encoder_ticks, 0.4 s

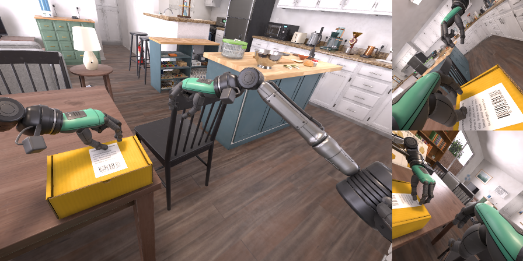R joints 67 56 -34 97 88 -54 -19, 646 -215 942, 32 28 -91, 67 61 42, 30, tips 15 24 124, 24 70 126, 7 69 125, -10 40 66, -22 39 59. L joints 71 19 -40 72 85 -61 -46, 663 -13 853, 16 -38 -91, -28 87 -41, 27, tips 16 -27 124, 24 -69 126, 6 -70 125, -9 -40 66, -21 -39 60. Torso joints 139. Base. Head -25 20. Camera 204 -39 1192, 73 -40 -56, -41 -91 11
2810,2686,1663,3146,3053,1437,1835,30,15,24,124,24,70,126,7,69,125,-10,40,66,-22,39,59,2859,2264,1589,2864,3019,1354,1523,27,16,-27,124,24,-69,126,6,-70,125,-9,-40,66,-21,-39,60,139,0,0,2048,1763,2275

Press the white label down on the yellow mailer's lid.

2812,2682,1662,3141,3054,1436,1832,30,15,25,124,24,70,126,7,70,125,-10,40,66,-22,39,59,2853,2261,1588,2856,3017,1360,1513,34,12,-20,125,24,-69,126,6,-70,125,-9,-40,66,-21,-39,60,138,0,0,2048,1763,2275
